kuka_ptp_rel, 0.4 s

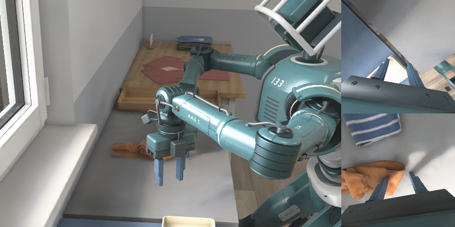R joints 88 32 -97 116 -101 84 -3, 396 -83 776, 11 -1 -99, -99 4 -11, 59. L joints 108 65 -99 115 100 -93 -6, 401 282 884, 0 0 -100, -83 -56 0, 48. Torso joints 253. Base. Camera 356 1307 1461, 4 -93 -37, -100 -6 3

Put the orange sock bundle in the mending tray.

R: PTP_REL {A1 0.30, A2 0.33, A3 -0.78, A4 1.00, A5 -4.71, A6 -1.01, A7 0.97}
R: GRIP(30.2)
